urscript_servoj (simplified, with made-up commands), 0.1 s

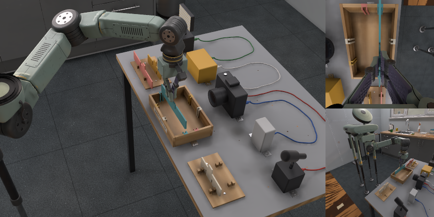R joints -57 103 79 93 74 98 43, 741 68 118, 0 -5 -100, -99 -14 1, 3. Torso joints 583. Camera 453 -882 1029, 19 69 -70, 97 -25 2
servoj([-0.9977, 1.8041, 1.3728, 1.6292, 1.2858, 1.7188, 0.7462])
rq_move(249)
set_torso([0.583])

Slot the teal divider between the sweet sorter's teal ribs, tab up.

servoj([-1.0043, 1.7920, 1.3829, 1.6431, 1.2978, 1.7063, 0.7441])
rq_move(254)
